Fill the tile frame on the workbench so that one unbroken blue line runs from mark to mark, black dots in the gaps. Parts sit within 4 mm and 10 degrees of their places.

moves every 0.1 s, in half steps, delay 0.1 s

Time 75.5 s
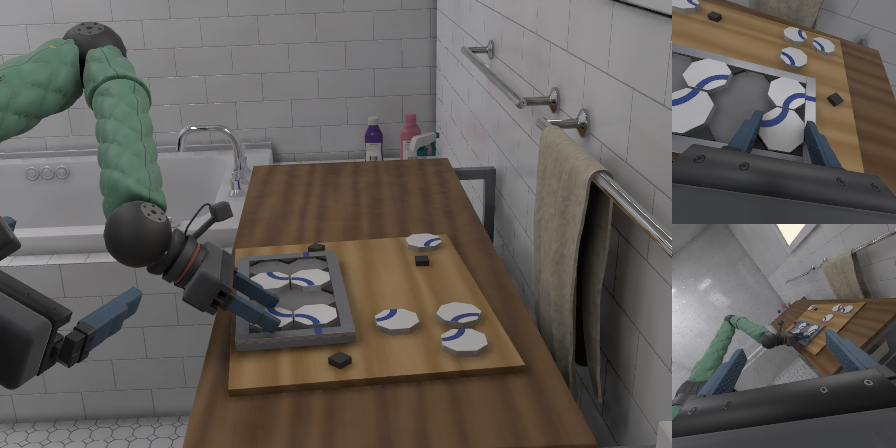C521 R442565397528510596587541471110e378667303 L470632503579561508511500401059e383556608

hold
hold
L498496499
L498488499
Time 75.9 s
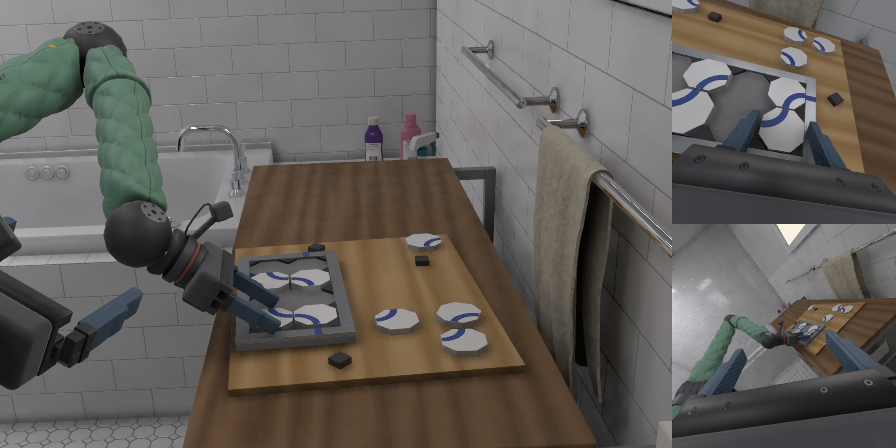C521 R442565397528510596587541471110e378667303 L470632503578561509511500401067e383556608

L501478498
L510468495501504498500
L522464493501510498508
L545474489501518498500
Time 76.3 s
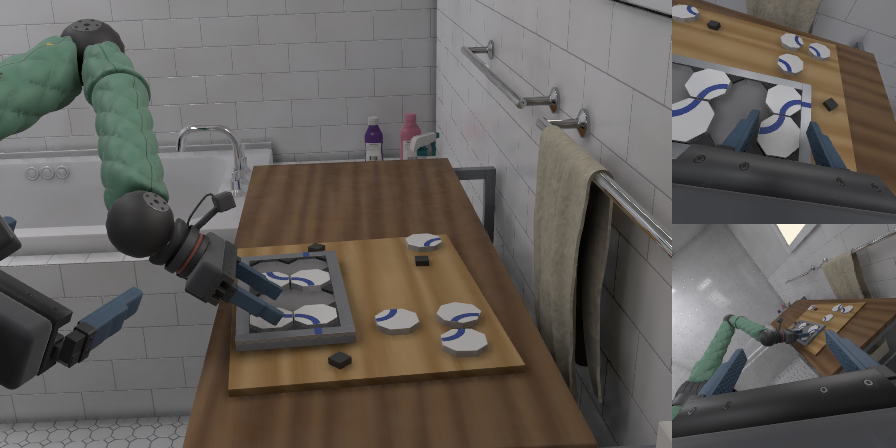C521 R442565397528510596587541471110e378667303 L472628502579561507509500400067e383555608

L566484485499526497500
L575494484499532497500
L582496482499536497500
L583496480500536496500
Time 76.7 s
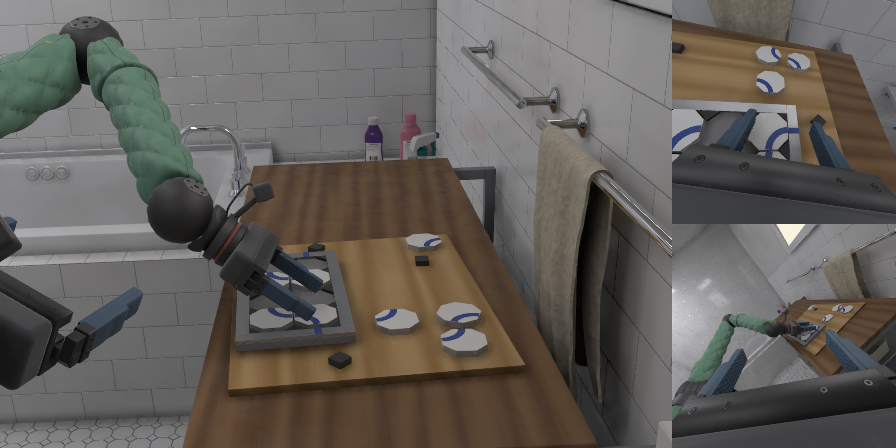C521 R443565397528510596587541471110e378667303 L487626499579560491488500401075e382554608

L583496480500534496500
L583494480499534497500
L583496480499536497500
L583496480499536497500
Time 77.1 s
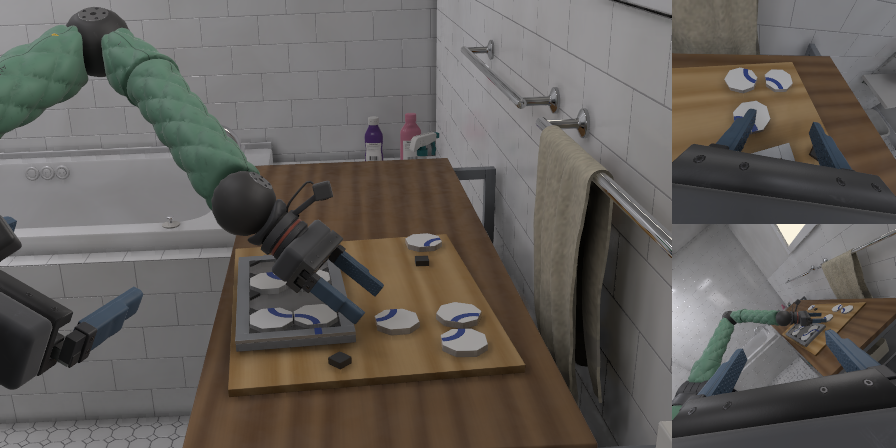C521 R442565397528510596587541471110e378667303 L506625495576558470464500407075e387549604

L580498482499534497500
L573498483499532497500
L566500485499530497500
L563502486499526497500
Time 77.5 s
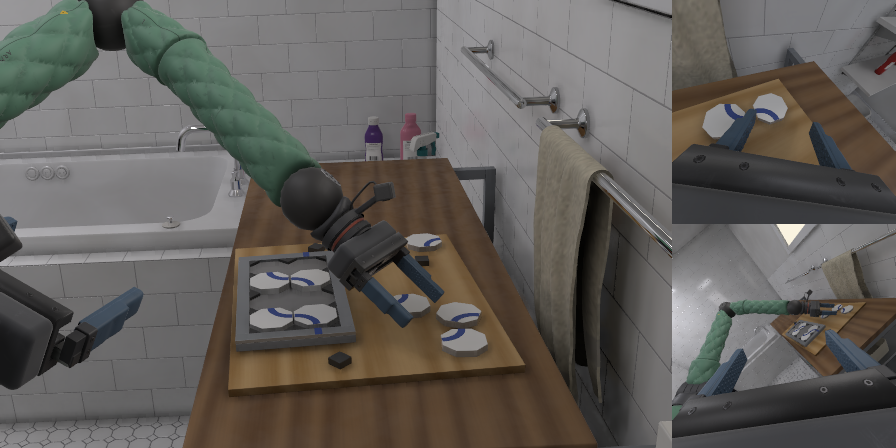C521 R443565397528510596587541471110e378667303 L523626492566557452441500419075e398536591

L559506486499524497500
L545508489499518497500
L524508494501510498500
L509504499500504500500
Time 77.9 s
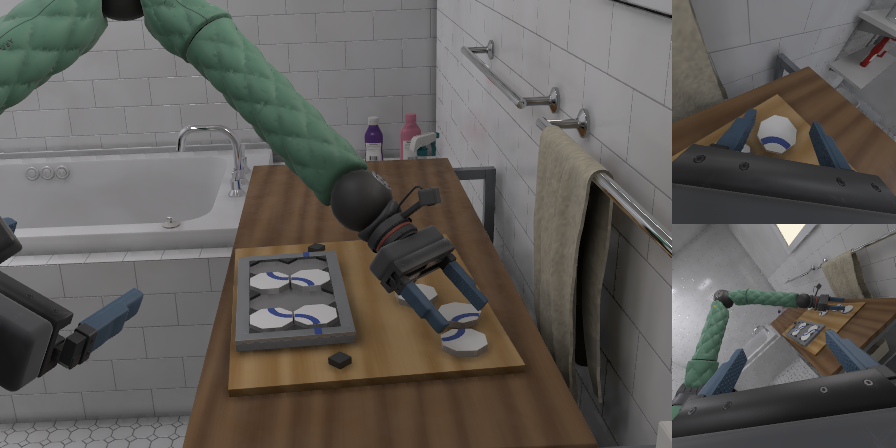C521 R443565396528510596587541471110e378666303 L534628489559556442430500429075e410522570

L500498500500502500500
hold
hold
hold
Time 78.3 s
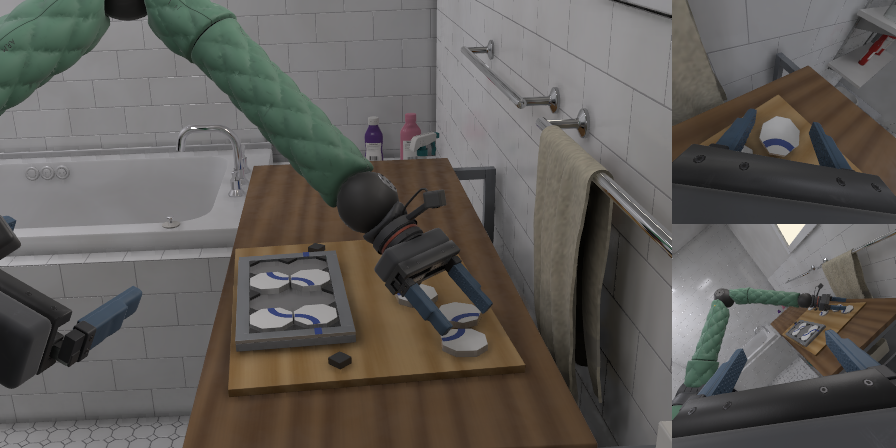C521 R442565397528510596587541471110e378666303 L535629489558556440428500430075e412521568

L499508497
L496518499
L496524499
L496522499
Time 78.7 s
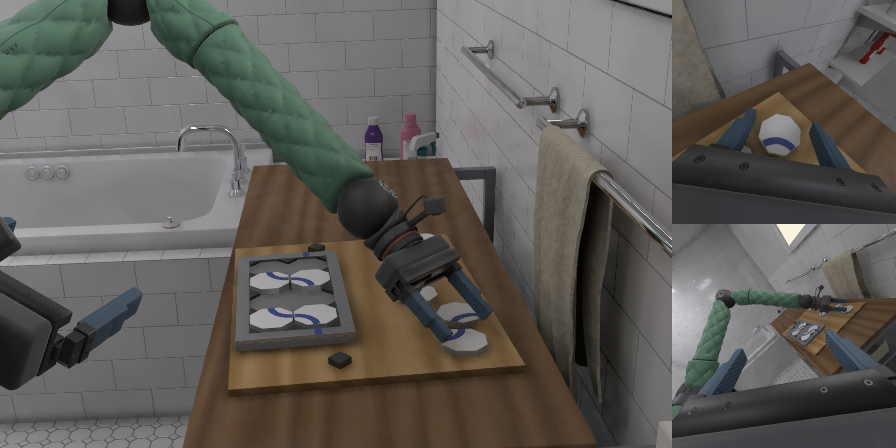C521 R442565397528510596587541471110e378666303 L535632489558556440428500430075e412524568

L499514497
L498508499
hold
L496498499
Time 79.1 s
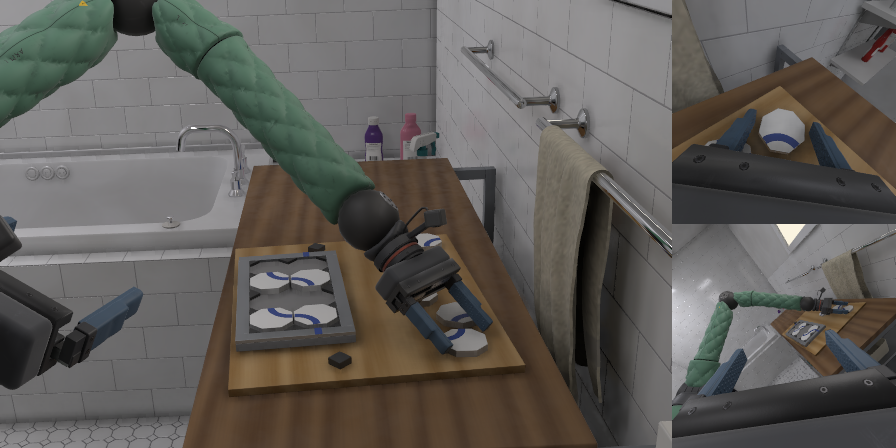C521 R442565397528510596587541471110e378666303 L536636489558556440428500430075e414528570

L496496499498500499477
hold
hold
hold
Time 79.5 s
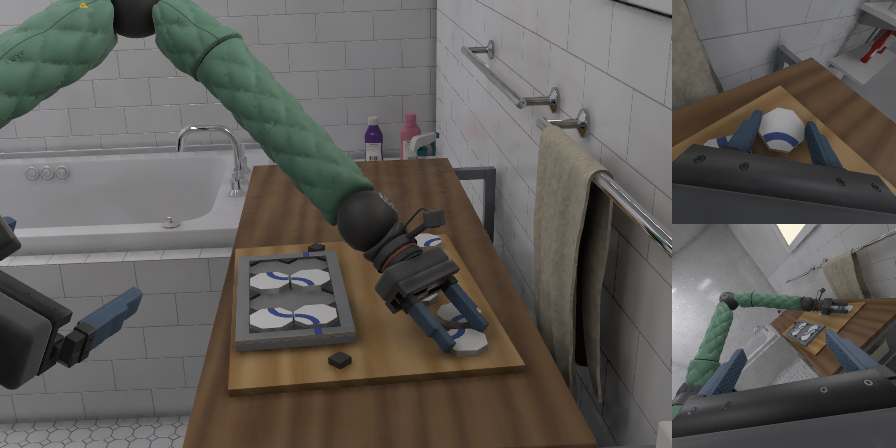C521 R442565397528510596587541471110e378666303 L535636489558555440428500430060e413529571

L497494497
L496484499
L493472502
L482458508
L466450517500498500500e475468503
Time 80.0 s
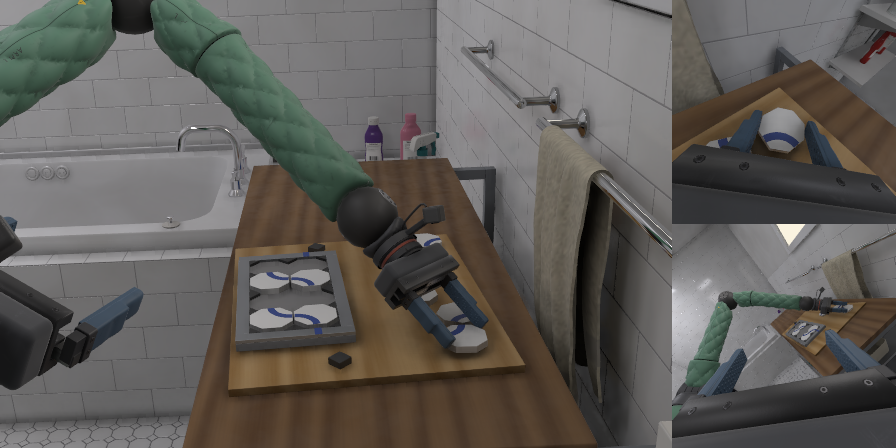C521 R443565397528510596587541471110e378666303 L535634489558555440428500430060e412526571

L443452531500494500500
L421466542500494500500
L410480551500494500500
L407492552500494500500
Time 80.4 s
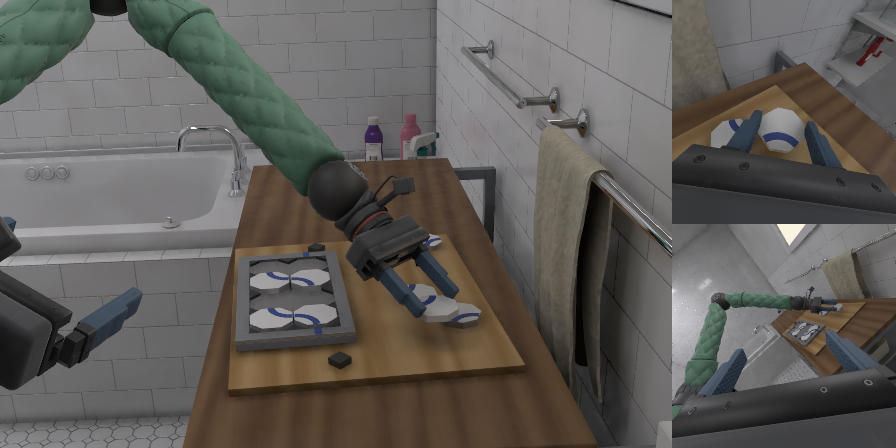C521 R442565397528510596587541471110e378666303 L526625494560555442430500428060e400521580

L404498553502494501500
L407498552502494501500
L410500549500494500500
L413504548500494500500
